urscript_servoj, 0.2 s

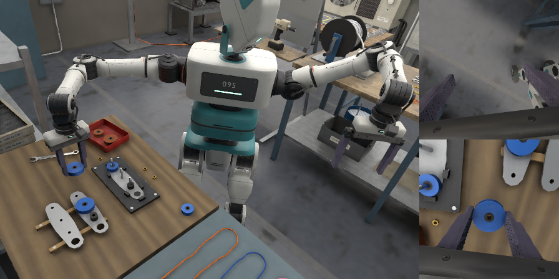R joints 76 80 -72 95 -92 95 -36, 417 -490 70, 1 -1 -100, 77 -64 1, 56. L joints -12 125 18 96 124 -90 16, 398 429 242, 0 0 -100, 0 -100 0, 128. Torso joints 370. Base. Camera 1155 -7 845, -79 -3 -61, -11 99 9
servoj([1.3270, 1.4001, -1.2498, 1.6622, -1.6137, 1.6512, -0.6288]) # right
rq_move(143) # right
servoj([-0.2014, 2.1749, 0.3188, 1.6805, 2.1646, -1.5720, 0.2715]) # left
rq_move(0) # left
set_torso([0.370])
set_base([0.000, 0.000, 0.0000])

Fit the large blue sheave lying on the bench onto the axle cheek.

servoj([1.3432, 1.3849, -1.2195, 1.8054, -1.5829, 1.7038, -0.4692]) # right
rq_move(162) # right
servoj([-0.2010, 2.1741, 0.3184, 1.6806, 2.1642, -1.5717, 0.2712]) # left
set_base([0.000, 0.000, 0.0003])
